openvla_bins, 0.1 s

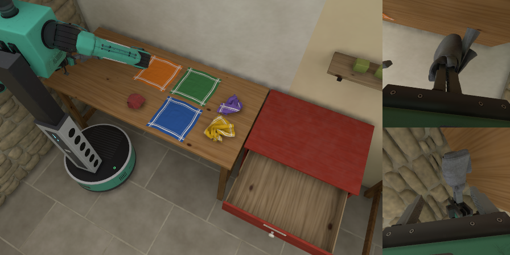R -697 -543 1961, -77 -18 62, 20 85 49, 90. L -808 -525 2035, 59 -47 66, -80 -44 40, 4. Base. Camera 2385, -4 -52 -85

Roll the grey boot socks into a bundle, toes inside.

128 128 128 128 128 128 209 129 126 123 122 135 120 0 128 128 128
